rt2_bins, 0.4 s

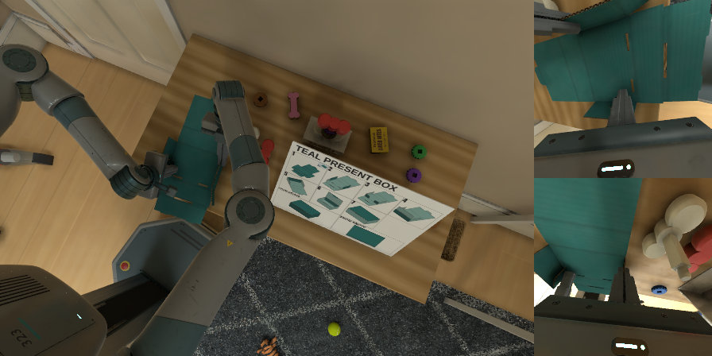R 560 -21 37, -52 -13 -85, 29 -96 -2, 2. L 448 100 22, 29 9 -95, -91 -28 -30, 0. Base. Camera 485 -264 1009, 11 9 -99, 57 -82 -1

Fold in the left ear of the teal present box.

0 128 128 128 128 128 128 255 105 99 126 119 155 127 255 128 128 128
